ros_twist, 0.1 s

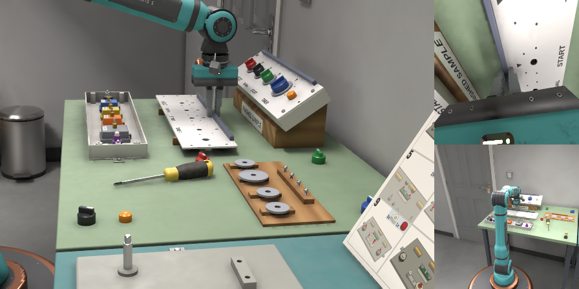R 607 271 35, 0 0 -100, -95 -33 0, 10. Base. Camera 774 -1249 448, -10 95 -31, 99 11 4

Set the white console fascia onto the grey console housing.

twist: {linear: {x: -0.073, y: -0.026, z: 0.131}, angular: {x: 0.00, y: 0.00, z: 0.00}}
gripper: {position: 0.000}
cmd_vel: {linear: {x: 0.000, y: 0.000}, angular: {z: 0.00}}
